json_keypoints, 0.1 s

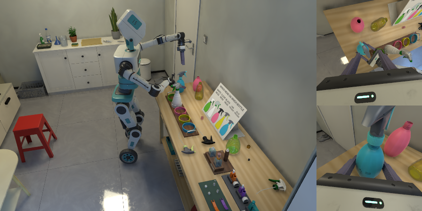R 549 77 55, 53 64 -56, 77 -64 0, 88. L 557 83 308, 11 -30 -95, 9 -95 31, 70. Base. Camera 439 -1979 1239, -5 82 -57, 100 5 -2
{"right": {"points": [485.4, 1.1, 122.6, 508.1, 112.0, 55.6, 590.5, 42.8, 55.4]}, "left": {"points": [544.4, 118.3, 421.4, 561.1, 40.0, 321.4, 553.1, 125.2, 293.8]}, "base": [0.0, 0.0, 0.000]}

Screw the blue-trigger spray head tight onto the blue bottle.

{"right": {"points": [485.2, 1.3, 122.8, 510.1, 110.4, 55.7, 588.3, 44.7, 55.7]}, "left": {"points": [545.7, 100.1, 411.2, 563.7, 33.6, 303.2, 545.3, 119.7, 284.6]}}
